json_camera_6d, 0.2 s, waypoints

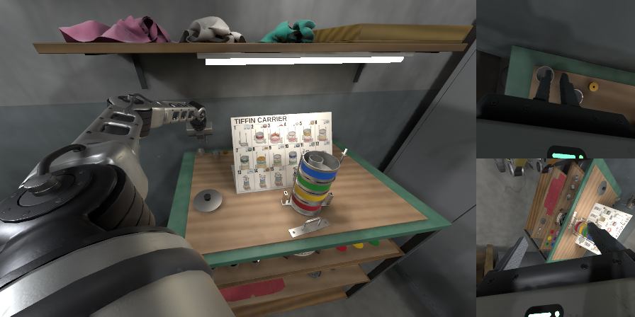R 309 165 -81, -26 42 87, -66 -73 16, 110. L -182 -90 816, -7 48 88, 99 -8 12, 18. Base. Head 49 35. Camera 1355, 0 -81 -58
{"right": {"position": [0.309, 0.165, -0.081], "rotation": [-0.701, 0.535, -0.471, -0.664, -0.731, 0.158], "gripper": 0.110}, "left": {"position": [-0.182, -0.090, 0.816], "rotation": [-0.129, -0.874, 0.468, 0.990, -0.082, 0.119], "gripper": 0.018}, "base": [0.000, 0.000, 0.000], "head": [0.848, 0.619]}

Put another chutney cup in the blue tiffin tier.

{"right": {"position": [0.309, 0.165, -0.081], "rotation": [-0.701, 0.535, -0.471, -0.664, -0.731, 0.158], "gripper": 0.110}, "left": {"position": [-0.182, -0.062, 0.834], "rotation": [-0.129, -0.874, 0.468, 0.989, -0.083, 0.119], "gripper": 0.018}, "base": [0.000, 0.000, 0.000], "head": [0.847, 0.619]}
